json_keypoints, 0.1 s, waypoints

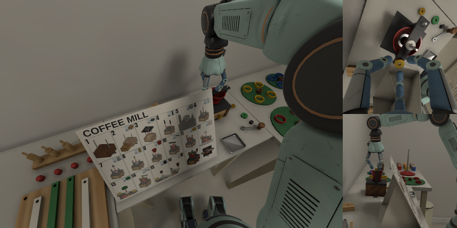R 481 39 183, -3 -15 -99, -91 -41 9, 39, tips 0 -28 147, 24 13 146, -24 13 147. Camera 52 209 557, 61 0 -79, -1 -100 0
{"arm": {"points": [484.9, 56.8, 301.8, 507.3, 51.3, 180.5, 454.3, 27.3, 185.9], "thumb": [0.0, -27.8, 147.1], "index": [23.5, 12.9, 146.2], "middle": [-23.7, 13.2, 146.8]}}

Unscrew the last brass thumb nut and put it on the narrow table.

{"arm": {"points": [483.9, 57.7, 295.0, 501.0, 49.8, 174.2, 458.7, 30.7, 178.5], "thumb": [0.0, -20.4, 147.1], "index": [19.5, 10.9, 147.2], "middle": [-18.0, 9.9, 146.8]}}
